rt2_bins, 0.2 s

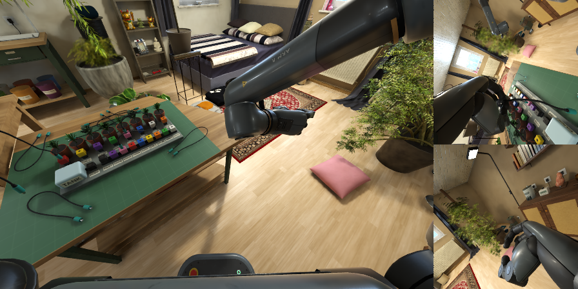R 501 -244 264, 83 -43 -35, -47 -88 -1, 5, tips 17 31 107, 25 62 109, 6 44 75, -13 40 66. L 376 510 309, 44 8 -89, -38 92 -11, 0, tips 15 -43 107, 24 -49 109, 6 -45 63, -14 -43 56. Base. Head -1 47. Camera 130 -2 526, 68 -2 -74, -3 -100 0

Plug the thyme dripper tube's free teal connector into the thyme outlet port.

0 128 128 128 128 128 128 241 128 128 128 128 128 128 128 128 128 128 128 128 128 128 128 128 128 128 255 128 128 128 128 128 128 128 128 128 128 128 128 128 128 128 128 128
